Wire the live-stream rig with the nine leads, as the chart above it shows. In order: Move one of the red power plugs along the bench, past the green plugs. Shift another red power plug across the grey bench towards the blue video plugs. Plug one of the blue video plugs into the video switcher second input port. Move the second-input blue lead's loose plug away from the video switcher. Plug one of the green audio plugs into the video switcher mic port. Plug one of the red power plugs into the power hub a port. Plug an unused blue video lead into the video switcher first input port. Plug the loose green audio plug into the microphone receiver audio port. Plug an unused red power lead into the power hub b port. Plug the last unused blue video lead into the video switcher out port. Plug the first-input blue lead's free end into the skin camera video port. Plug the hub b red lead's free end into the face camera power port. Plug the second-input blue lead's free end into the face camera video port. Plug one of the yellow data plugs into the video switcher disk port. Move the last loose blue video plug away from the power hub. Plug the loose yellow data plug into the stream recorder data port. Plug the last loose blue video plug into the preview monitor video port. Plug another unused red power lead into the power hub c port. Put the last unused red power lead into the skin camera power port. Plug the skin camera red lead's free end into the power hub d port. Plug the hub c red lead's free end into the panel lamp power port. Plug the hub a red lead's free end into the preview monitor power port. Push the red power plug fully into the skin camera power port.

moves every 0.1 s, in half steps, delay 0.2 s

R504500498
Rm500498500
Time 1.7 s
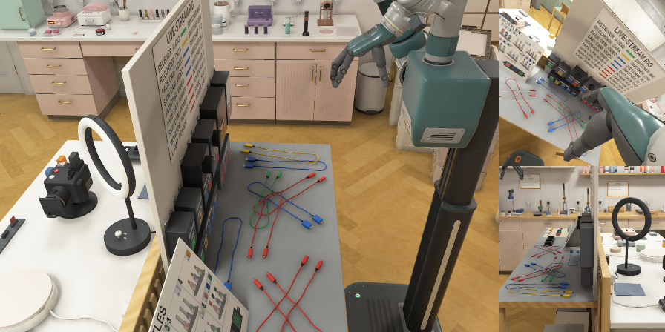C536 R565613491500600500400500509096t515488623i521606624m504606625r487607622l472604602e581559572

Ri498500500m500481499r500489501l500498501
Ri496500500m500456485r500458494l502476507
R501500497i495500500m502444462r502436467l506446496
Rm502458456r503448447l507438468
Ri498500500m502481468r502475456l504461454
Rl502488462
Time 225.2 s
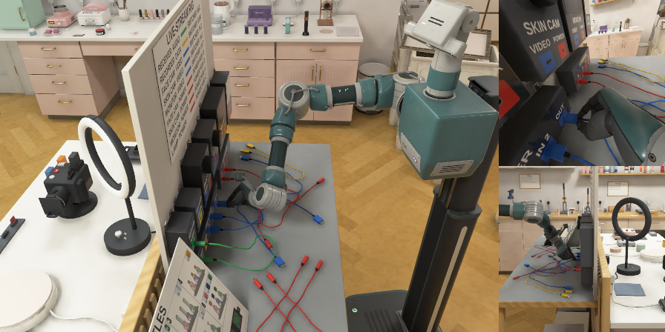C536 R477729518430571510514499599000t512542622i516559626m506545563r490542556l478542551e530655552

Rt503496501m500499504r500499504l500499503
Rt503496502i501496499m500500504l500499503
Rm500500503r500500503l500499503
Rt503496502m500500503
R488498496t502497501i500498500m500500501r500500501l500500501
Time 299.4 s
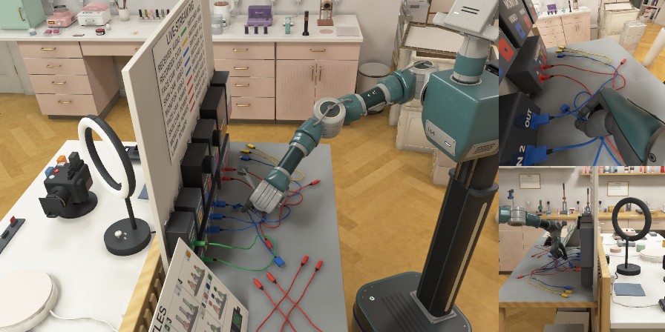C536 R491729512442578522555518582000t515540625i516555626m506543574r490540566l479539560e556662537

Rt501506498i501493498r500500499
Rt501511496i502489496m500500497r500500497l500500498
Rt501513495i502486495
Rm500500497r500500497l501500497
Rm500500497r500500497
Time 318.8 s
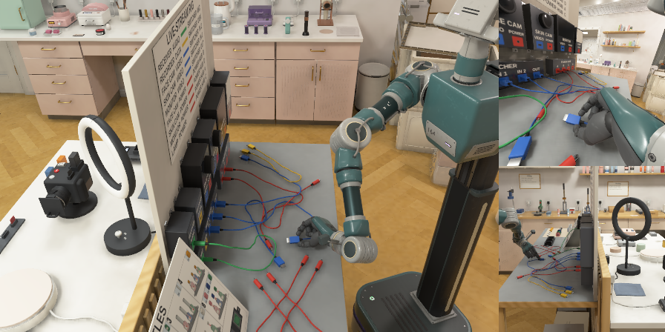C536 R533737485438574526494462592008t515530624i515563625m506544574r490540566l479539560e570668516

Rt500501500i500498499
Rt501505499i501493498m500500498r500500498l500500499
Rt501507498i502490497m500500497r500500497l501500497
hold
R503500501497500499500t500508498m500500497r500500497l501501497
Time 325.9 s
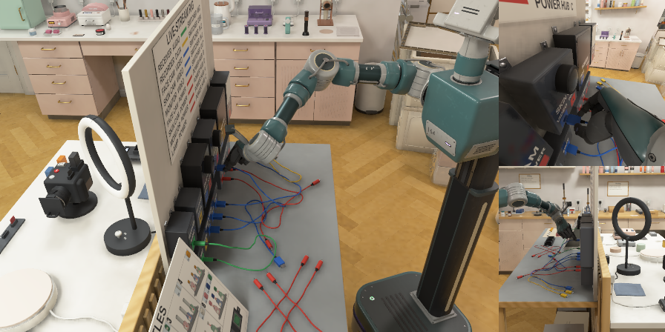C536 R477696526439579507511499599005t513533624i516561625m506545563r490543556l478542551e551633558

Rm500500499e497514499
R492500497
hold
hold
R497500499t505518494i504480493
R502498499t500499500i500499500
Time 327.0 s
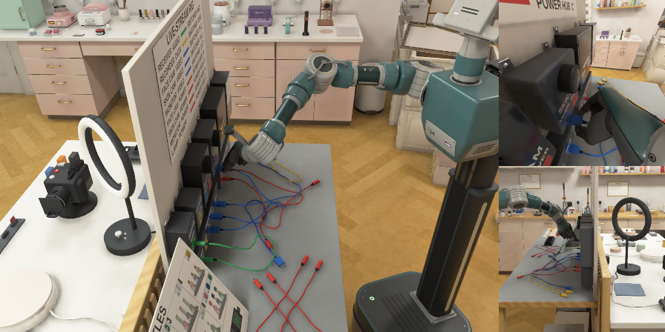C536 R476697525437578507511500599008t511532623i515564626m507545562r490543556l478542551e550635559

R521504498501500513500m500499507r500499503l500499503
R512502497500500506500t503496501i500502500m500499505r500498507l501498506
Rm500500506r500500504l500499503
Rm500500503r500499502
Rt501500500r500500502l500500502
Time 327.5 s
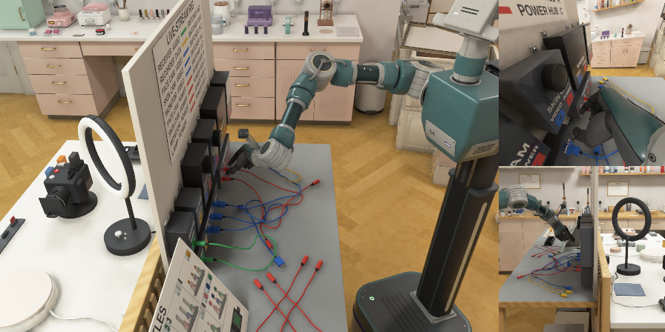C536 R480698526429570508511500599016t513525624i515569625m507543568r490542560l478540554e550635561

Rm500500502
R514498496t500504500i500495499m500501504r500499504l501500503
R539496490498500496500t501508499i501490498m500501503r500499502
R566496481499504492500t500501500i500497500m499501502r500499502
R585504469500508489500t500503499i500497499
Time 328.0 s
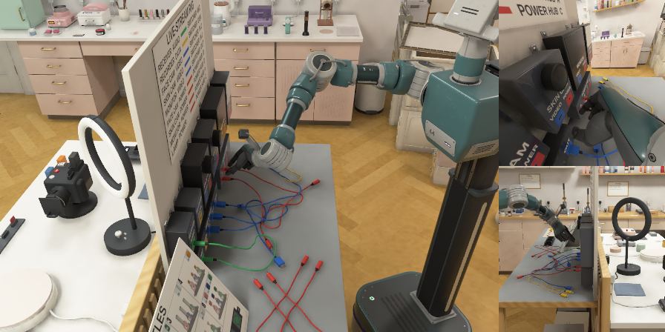C536 R481698525429570508511500599015t515526624i515568626m507543572r490541564l478539558e550635561

R589514459499512487500t501515496i502486496m500500498r500500498l500500499
R586518456497512488500t500500501i500501500m500500501r500501500l500500501
R577518461498512490500r500500501
R567514468498510490500
R547510478499508492500
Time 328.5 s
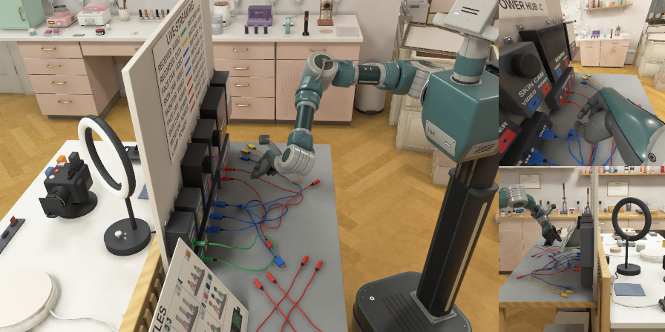C536 R501700518436576511518500598000t516538622i517555623m506544573r490540565l478539559e551634557

R523504488t500499500
hold
hold
hold
R504498498
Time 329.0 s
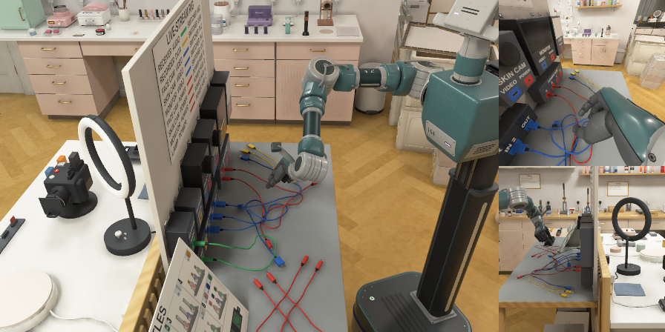C536 R511703513441580514523500597009t515530625i515563625m506544575r490540566l478539560e551636553

R504500498
R491510495496508500500
R476524490489516500500
R465538484485524500500
R457546481481528501500
R456550482480530504500
R456550482480530504500
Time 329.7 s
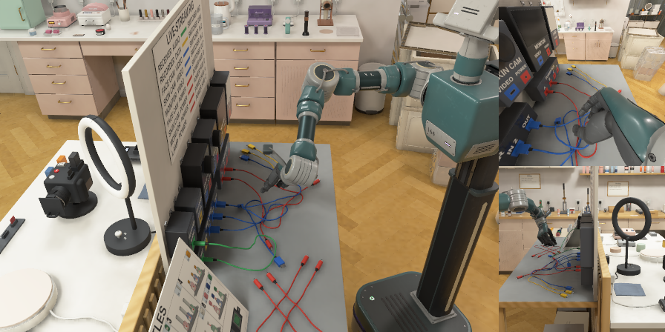C536 R506708511443581515534506594009t515530625i515563625m506544575r490540566l478539560e551641550

R462556486484522504500
R468562492489514505500
R479558496
R487544499498502501500
R496524500
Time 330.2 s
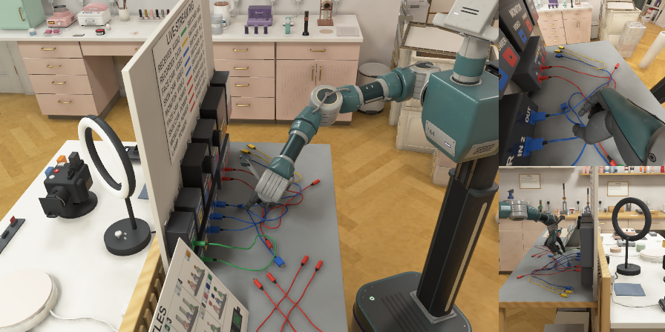C536 R495723507445582515554521582009t515530625i515563625m506544575r490540566l478539560e554655540

hold
R504500500
hold
hold
hold
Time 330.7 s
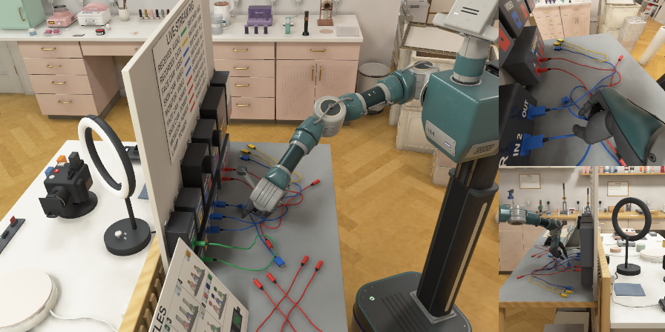C536 R493729507445582515554522581009t515530625i515563625m506544575r490540566l478539560e556660536

Rt500506500i500497501
hold
Rt500506500i500495500
Rt500506500i501493500
Rt500505500i501493500
Rt500505500i501494500
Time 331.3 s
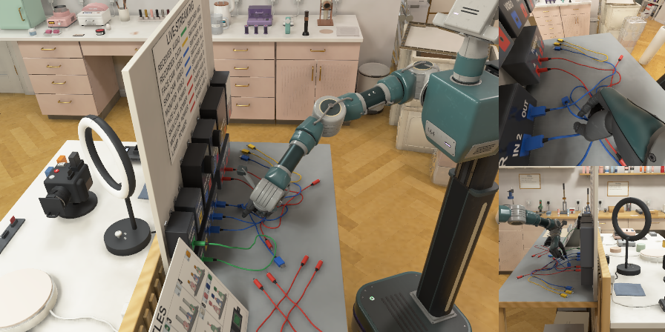C536 R493729507445582515554522581001t515536625i516560626m506544575r490540566l478539560e556660536

Ri501495499
Rt500506498i501492498m500500499r500500499l500500499
Rt501510496i502489496m500500497r500500497l500500497
Rt501511496i502489496l501500497
Rt500505498i500495498m500500497r500500497
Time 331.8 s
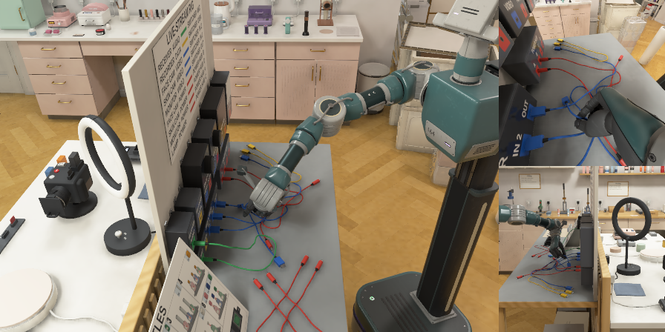C536 R493729507445582515554522581000t515540625i517553626m506544575r490540566l478539560e556660536

R504494498i500496499m500500497r500500497l501501498e503510497
R506486500t500504499m500500497l500500498e499506507
R509470501m500500497r500501498l500500498
R516450498503496501500t501507498i501492497l500500499
R526430494506490498500t502512496i502488496m500500498r500501498l500501498
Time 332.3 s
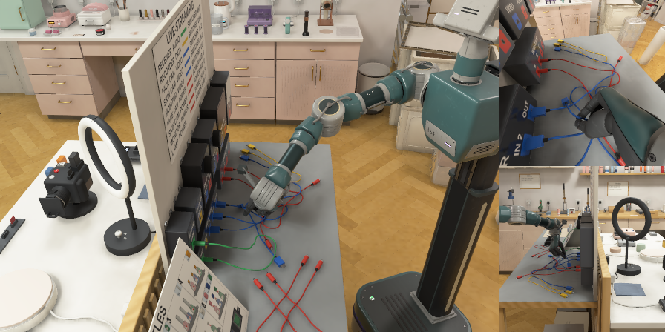C536 R493728507445582515554522581000t515541624i517552626m506544569r490540561l479540556e556661537

R534426492508484494500t502513495i502488495m500500497r500501497l500501498
R537434491512476493500l500501498
R543450489517470493500t501512496m500500497r500501498l500501498
R551466487516470496500r499501498l500501498e498462505
R554482489514470496500m500501498
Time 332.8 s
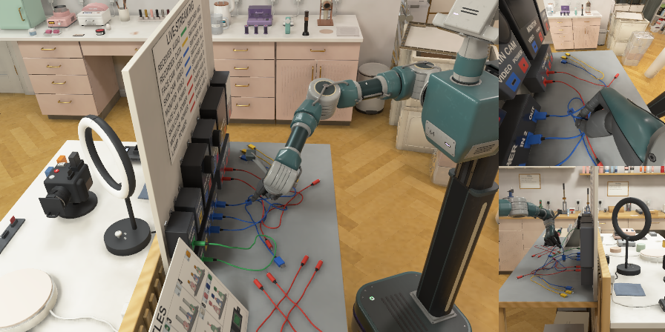C536 R499713506445583513545515588000t514542624i517551625m506544566r490541558l478541553e552649544

R553488491512472497500r499501498
R546492492511476500500r500501499e503472501
R538494493509482501500e504474494
R528494495506486500500e504478494
R516498498
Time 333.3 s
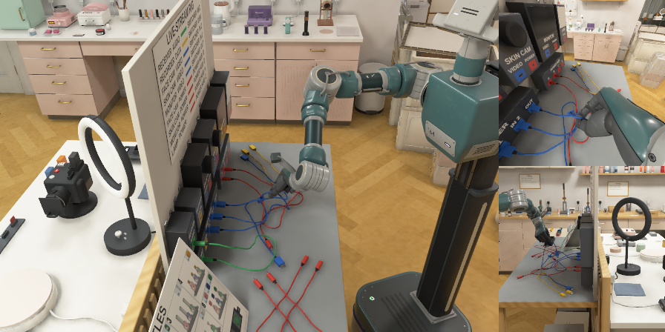C536 R512707503444583509520503598000t514542624i517552625m506545563r490543556l478542551e552641547

hold
hold
hold
hold
hold
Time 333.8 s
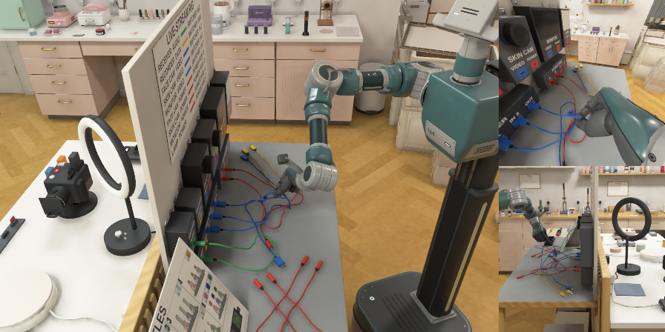C536 R515707503444583508514500599000t514542624i517552625m506545563r490543556l478542551e552638546

R497502519
R491508541
R488510559
R486512566
R486510560
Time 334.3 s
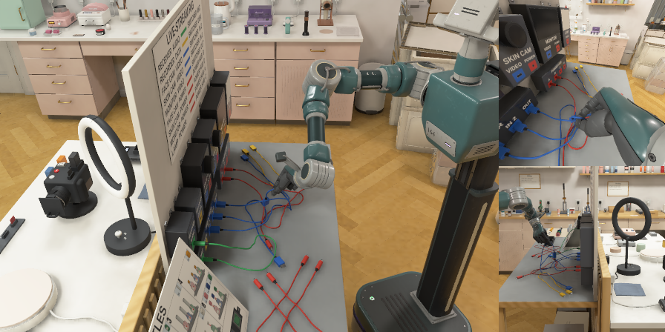C536 R514708508444583508514500599000t514542624i517552625m506545563r490543556l478542551e551637550

R489510548
R497504525
hold
R502498499
hold
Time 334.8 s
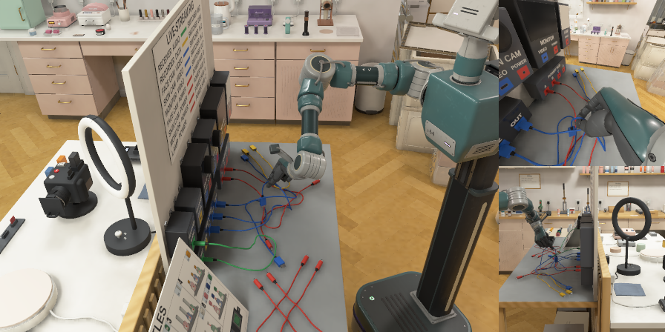C536 R511711521444583508514500599000t514542624i517552625m506545563r490543556l478542551e550637562

hold
hold
hold
hold
hold
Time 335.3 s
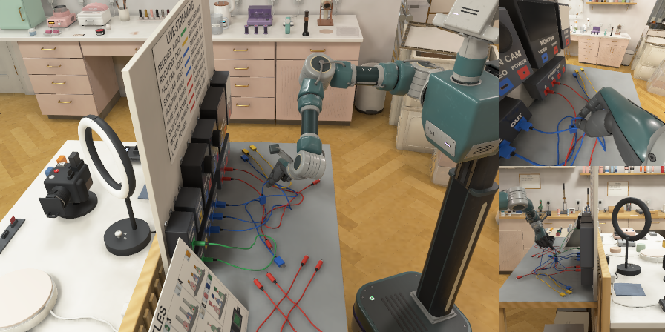C536 R510711521444583508514500599000t514542624i517552625m506545563r490543556l478542551e550637562

R478502524500508500500
R453504548500516500500
R442506559500520500500
R448504552500520500500
R469502530
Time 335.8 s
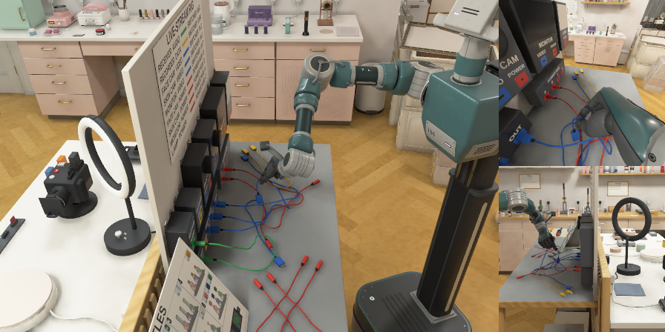C536 R504711527445583512521500598000t514542624i517552625m506545563r490543556l478542551e549638564

hold
R504496498501500502500
hold
hold
hold
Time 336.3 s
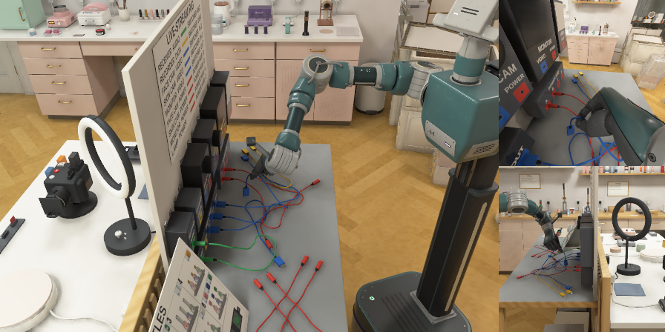C536 R498712533446583516528500596000t513542624i517551625m506545563r490543556l478542551e549639566

hold
hold
hold
hold
hold
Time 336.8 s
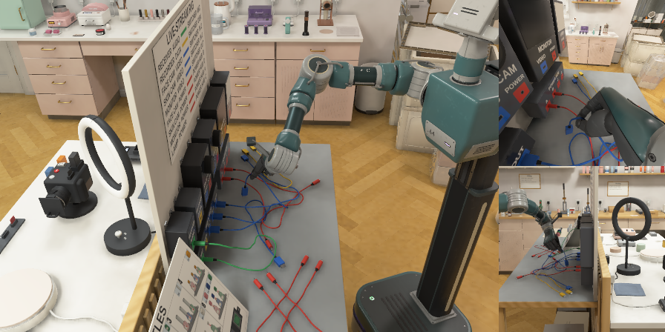C536 R498712533446583516528500596000t513542624i517551625m506545563r490543556l478542551e549639566

R504494498
R508468499
R517442493500498500500
R534436473500486500500
R549448451501474502500
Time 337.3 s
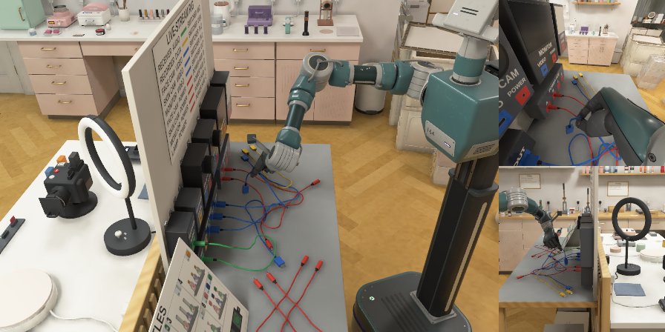C536 R498709533446583516528500596000t513542624i517551625m506545563r490543556l478542551e549638567

R557470435501466502500
R556492427501464502500
R555506425501462502500
R556508427500460500500
R558516426500460500500
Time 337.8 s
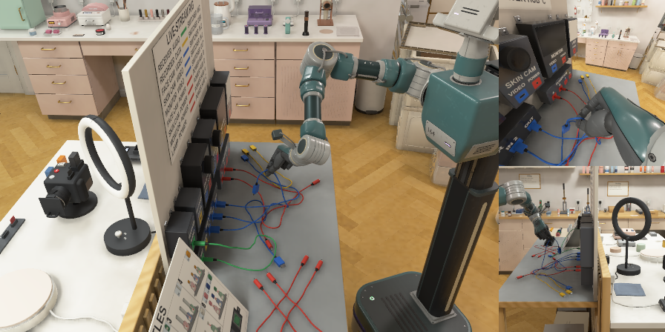C536 R511699518443582501502500600000t513542624i517551625m506545563r490543556l478542551e551629565

R558530426499462503500
R552552433499468503500
R544568445499472503500e502534452
R536568457499478503500e502536458
R530560468498484501500e502536464
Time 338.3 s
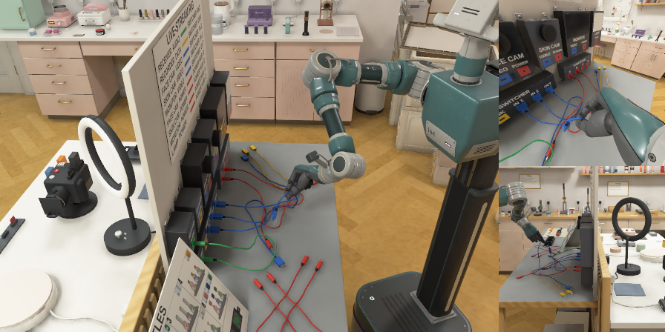C536 R525708499444581482469500595000t513542624i517551625m506545563r490543556l478542551e552632555

R529554486
R531552502500498500500
R540554514
R549556519
R547554519
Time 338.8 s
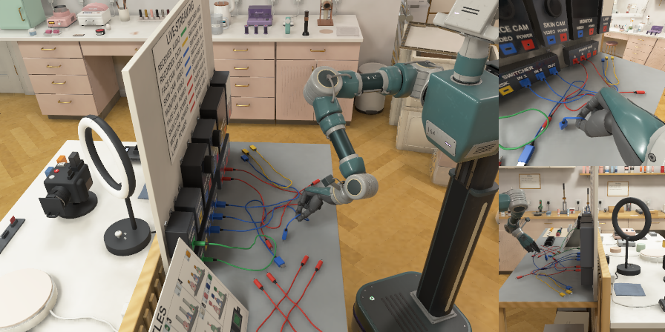C536 R533723494446580476460500592000t513542624i517551625m506545563r490543556l478542551e552641546

R542546517
R533536512
R525526509
R515514505
hold
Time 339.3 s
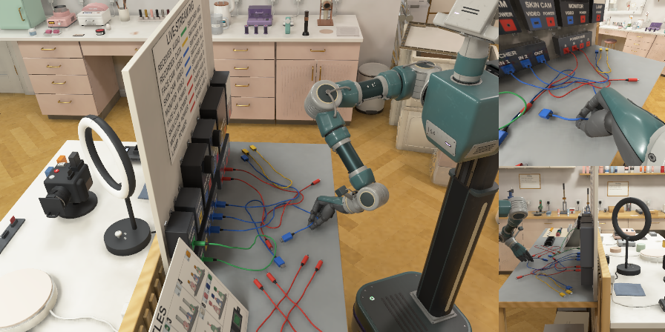C536 R544736499446580476460500592000t513542624i517551625m506545563r490543556l478542551e552651544

hold
hold
hold
R502500499t503511496
R502502499t503505498i501495498m500499502r500499502l500499501
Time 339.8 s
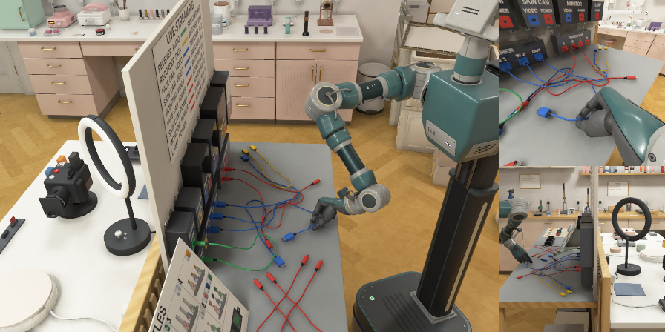C536 R545738499446581476460500592000t513542624i517551625m506545563r490543556l478542551e553652543

R501504502t502493500i499506500m500500506r500499504l501499502
Rt502486500i499514500m500498507r500498508l501498507
R501500502t501486500i498514500m500500504
Ri499511500m500500502l500499505
Rm500500502r500500502l500499502
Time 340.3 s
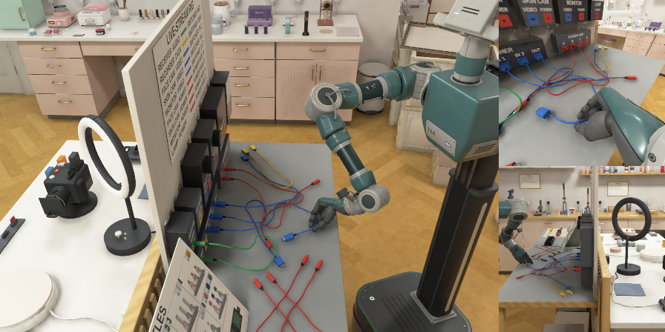C536 R545738500446581476460500592003t515534624i516559625m506544569r490541562l479540556e553652543

R506498493m500500502r500500502
R517498473m500500502l500500501
R527498456m500500502
R529494451e514522466
R525486455m500500502e509528481
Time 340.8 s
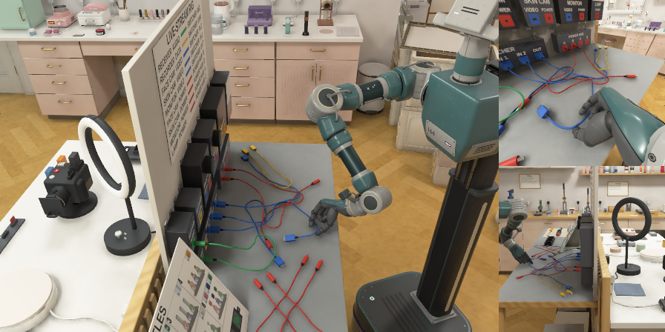C536 R546738496446581476460500592014t515527624i515567625m506544572r490541566l478539559e553653542

R510468468501502502500e503518497
R497452477502508504500m500500501e501500497
R479454487506518504500e501502497
R467468494508526503500e503516497
R465480499510530502500e506518493
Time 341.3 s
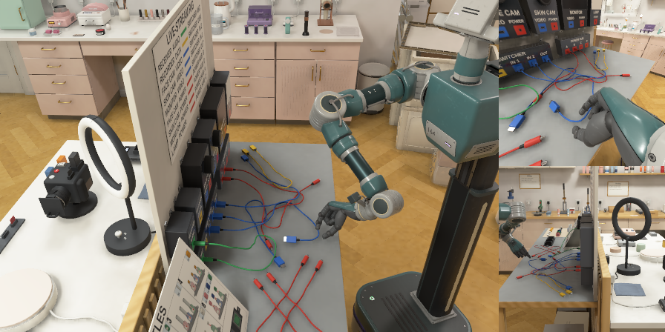C536 R549730487444580480464499593014t515527624i515567625m506544574r490541566l478539560e555657537

R468482502508526503500e508498482
R477486501508520503500e508486477
R482488499505516502500e507486480
R491494499
hold
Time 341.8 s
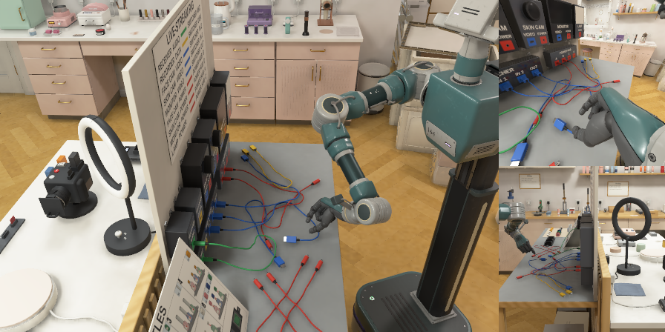C536 R540725488440580499486490599014t515527624i515567625m506544574r490541566l478539560e557657534

hold
hold
hold
B501501499
R503498501
R505498502 B502502498
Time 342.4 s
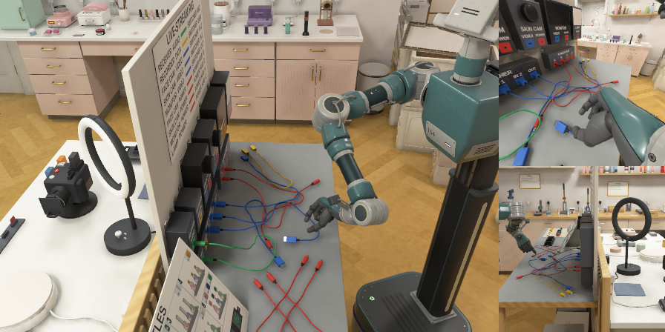C536 R539725488439580501488490599014t515527624i515567625m506544574r490541566l478539560e557656533

B502503498
R506500504 B502505497
R506500504500498500500 B503505496
R509500505 B503506496
R509500507500498500500 B504507495
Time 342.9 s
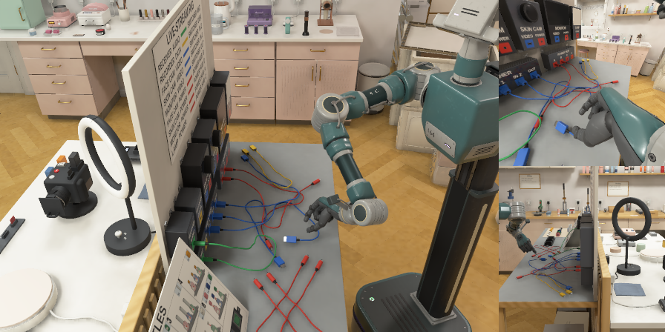C536 R539725488440580501489490599014t515527624i515567625m506544574r490541566l478539560e556656532

R510500509 B504508495
R511498506501498502500 B505508494
R510498509501496502500 B505509493
R511498511 B506510492
R511500511500498500500 B506510492
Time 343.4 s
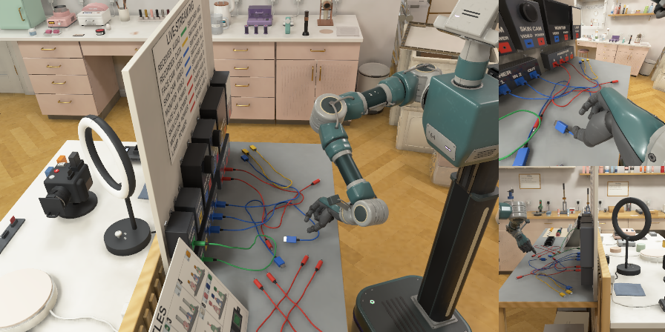C536 R539725488440580501489490599014t515527624i515567625m506544574r490541566l478539560e555656532

R513500510500496500500 B507511492
R514500512 B507512491
R515498511500496500500 B507512491
R515498511 B507513491
R514498514500496500500 B508513490
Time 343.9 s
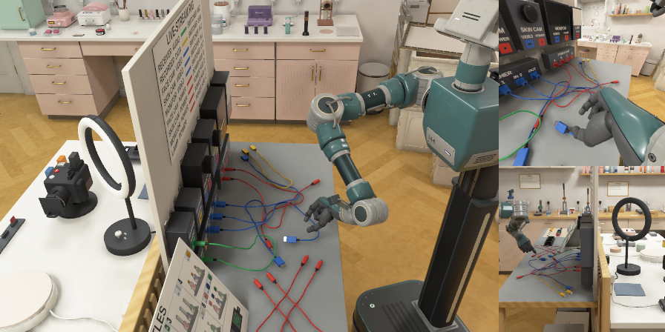C536 R539725488439579501489490599014t515527624i515567625m506544574r490541566l478539560e552655531

R514500514500496500500 B508514489
R514500514500496500500 B508514489
R516500513500496500500 B508514489
R516498513500496500500 B509514489
R517500515500496500500 B509515489
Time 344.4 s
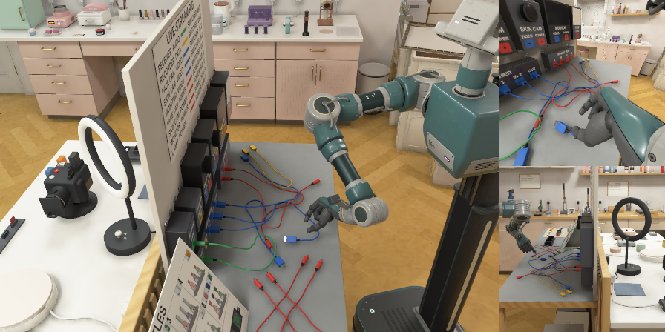C536 R539725488439580501489490599014t515527624i515567625m506544574r490541566l478539560e550654529

R515500515502496499500 B509516489
R516500513502496499500 B509515489
R518498512500496500500 B509515489
R517500515500496500500 B509515489
R516500517501496502500 B509515489
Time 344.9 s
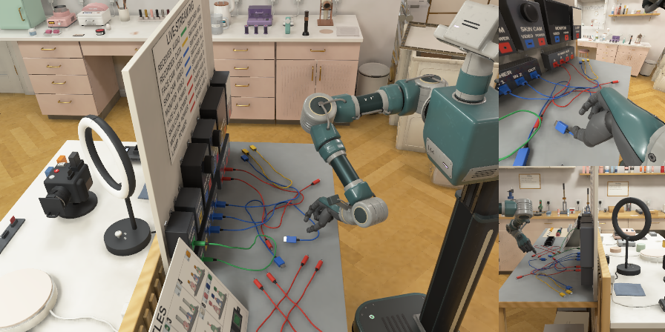C536 R539725488440580501489490599014t515527624i515567625m506544574r490541566l478539560e547653527

R517498515501494502500 B509515489
R516498513 B508515489
R516500513500496500500 B508515489
R516500513500496500500 B508514489
R514500514500496500500 B508514489
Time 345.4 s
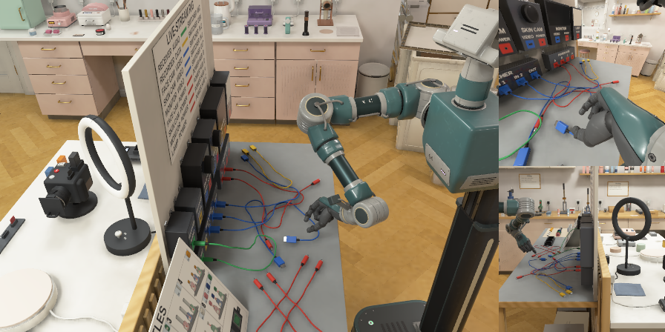C536 R539725488439579501489490599014t515527624i515567625m506544574r490541566l478539560e544652525

R514500514500496500500 B508513490
R515498511500496500500 B508513490
R514498512500496500500 B508513491
R514500512 B507512491
R513500510500498500500 B507511491
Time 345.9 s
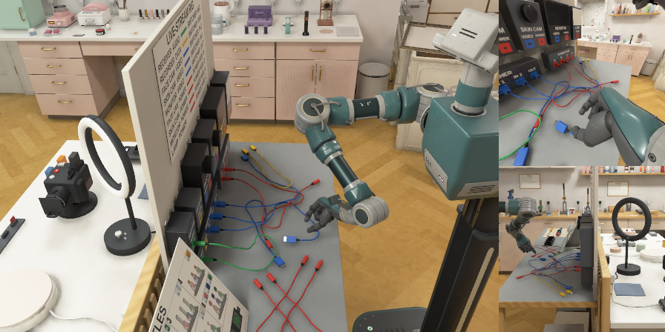C536 R539725488439579501489490599014t515527624i515567625m506544574r490541566l478539560e542652524

R512500508500496500500 B506511492
R512498508 B506510492
R512498508502498499500 B505509493
R512500508502498499500 B505509494
R509500507500498500500 B505508494
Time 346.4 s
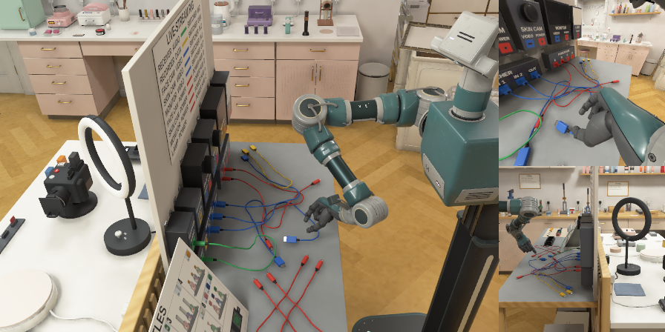C536 R539725488439580501489491599014t515527624i515567625m506544574r490541566l478539560e540651523

R509500505500498500500 B504507495
R507500506500498500500 B503506495
R508500503 B503506496
R507498501501498502500 B503505496
R504500500 B502504498
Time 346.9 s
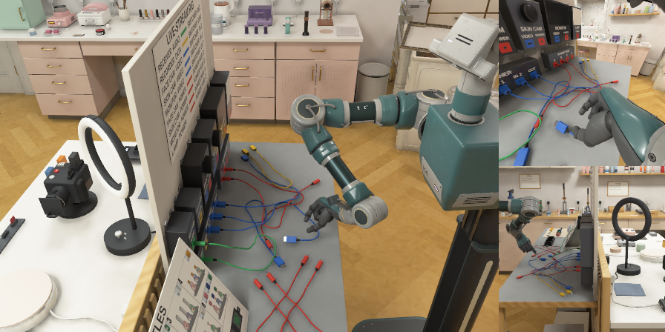C536 R539725488440580501489490599014t515527624i515567625m506544574r490541566l478539560e539651522

R504500500 B502502498
B501501499
hold
R502498499
hold
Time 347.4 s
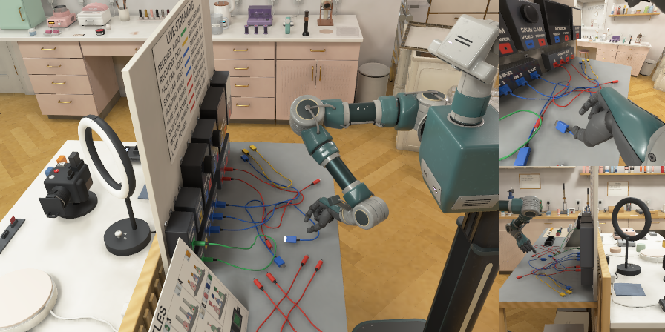C536 R539725488439579501489490599014t515527624i515567625m506544574r490541566l478539560e538651521

hold
R495504493509506501500
R489508489516514502500
R484512483524518501500
R481514480528522499500
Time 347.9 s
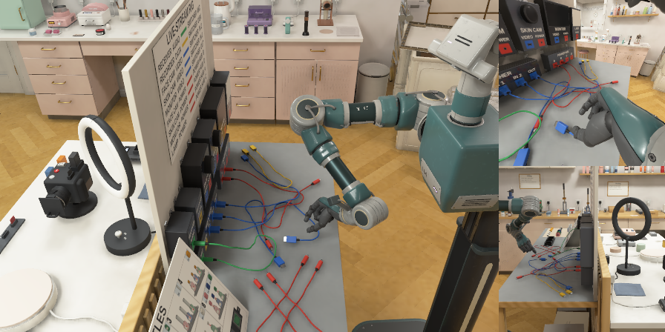C536 R539725488439579502490489599014t515527624i515567625m506544574r490541566l478539560e538651519

R479514481530524498500
R478516483530524498500
R481520486524520496500
R486524488520516496500
R492530492512510497500
